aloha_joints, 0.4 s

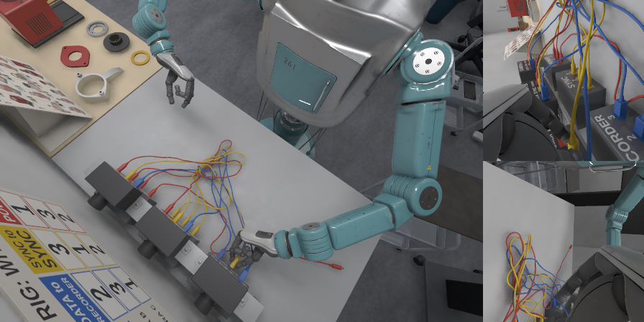R joints 19 85 -19 126 119 -42 -108, 428 -253 204, 65 24 -72, -35 94 0, 13, tips 15 27 124, 15 67 125, 6 43 74. L joints 59 40 -53 84 79 -34 -90, 669 177 142, 81 -3 -58, 5 100 2, 1, tips 16 -34 124, 17 -56 125, 6 -45 63. Torso joints 265. Base. Camera 658 155 809, -31 -20 -93, -63 78 4
[1.027, 0.695, -0.930, 1.458, 1.376, -0.597, -1.566, 0.01, 0.016, -0.034, 0.124, 0.017, -0.056, 0.125, 0.006, -0.045, 0.063, 0.335, 1.477, -0.334, 2.192, 2.073, -0.730, -1.878, 0.13, 0.015, 0.027, 0.124, 0.015, 0.067, 0.125, 0.006, 0.043, 0.074, 0.265, 0.000, 0.000, 0.000]

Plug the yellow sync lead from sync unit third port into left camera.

[1.046, 0.683, -0.936, 1.428, 1.402, -0.620, -1.623, 0.00, 0.019, -0.059, 0.114, 0.021, -0.031, 0.113, 0.006, -0.045, 0.063, 0.336, 1.474, -0.334, 2.190, 2.071, -0.732, -1.877, 0.13, 0.015, 0.027, 0.124, 0.015, 0.066, 0.125, 0.006, 0.044, 0.074, 0.265, 0.000, 0.000, 0.000]
